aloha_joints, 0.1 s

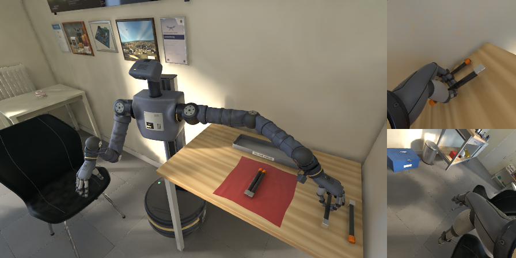R joints 24 12 -12 125 10 -110 18, 500 -184 -6, 0 0 -100, 100 0 0, 96, tips 15 -12 123, 21 106 124, 4 106 125, -13 107 122, -28 104 102. L joints 49 92 -54 54 63 -50 45, 374 882 52, 5 15 -99, -33 -93 -16, 10, tips 15 -34 124, 23 -59 125, 7 -59 126, -10 -40 59, -21 -40 53. Torso joints 586. Base. Camera 996 564 734, -80 -29 -52, -31 95 -6
[0.860, 1.604, -0.935, 0.942, 1.100, -0.878, 0.777, 0.11, 0.015, -0.034, 0.124, 0.023, -0.059, 0.125, 0.007, -0.059, 0.126, -0.010, -0.040, 0.059, -0.021, -0.040, 0.053, 0.419, 0.213, -0.217, 2.189, 0.166, -1.912, 0.321, 1.00, 0.015, -0.012, 0.123, 0.021, 0.106, 0.124, 0.004, 0.106, 0.125, -0.013, 0.107, 0.122, -0.028, 0.104, 0.102, 0.586, 0.000, 0.000, 0.000]

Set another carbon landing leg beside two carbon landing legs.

[0.953, 1.732, -1.056, 1.179, 1.202, -1.022, 0.854, 0.00, 0.017, -0.056, 0.116, 0.022, -0.050, 0.121, 0.006, -0.048, 0.120, -0.010, -0.041, 0.058, -0.021, -0.040, 0.052, 0.418, 0.213, -0.218, 2.189, 0.165, -1.910, 0.322, 1.00, 0.015, -0.012, 0.123, 0.021, 0.106, 0.124, 0.004, 0.106, 0.125, -0.013, 0.107, 0.122, -0.028, 0.104, 0.102, 0.586, 0.000, 0.000, -0.001]
